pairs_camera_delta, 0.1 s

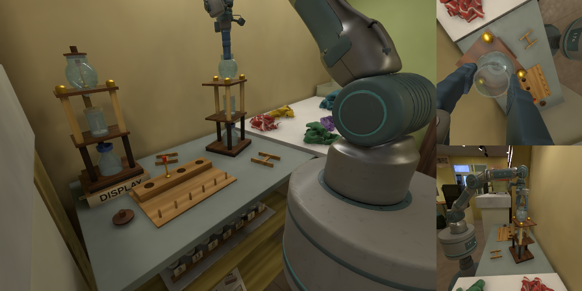R 39 -385 869, 8 94 34, -5 35 -94, 59. Base. Camera 453, -6 -91 -41

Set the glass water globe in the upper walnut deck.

position x=+0 y=+5 z=+2 rotation rx=+0.1 ry=+0.0 rz=+0.0 grip=-12 | base forward=+0 left=+0 turn_left=+0.0
